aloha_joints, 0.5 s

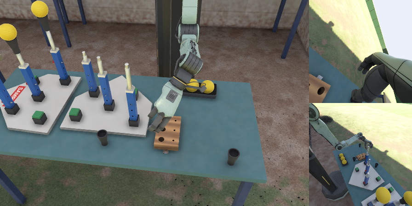R joints 15 15 93 -33 -73 4, 613 -272 209, -19 -44 -87, 87 -48 5, 64, tips 19 14 148, 31 98 150, 8 98 150, -13 48 79. Torso joints 710. Base. Camera 1287 -387 991, -70 11 -71, 19 98 -3
[0.265, 0.262, 1.626, -0.584, -1.273, 0.076, 0.56, 0.019, 0.014, 0.148, 0.031, 0.098, 0.150, 0.008, 0.098, 0.150, -0.013, 0.048, 0.079, 0.710, 0.000, 0.000, 0.000]

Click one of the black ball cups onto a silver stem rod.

[0.039, 0.236, 1.518, -0.614, -1.086, 0.010, 0.56, 0.019, 0.014, 0.148, 0.031, 0.098, 0.150, 0.008, 0.098, 0.150, -0.013, 0.048, 0.080, 0.710, 0.000, 0.000, 0.000]
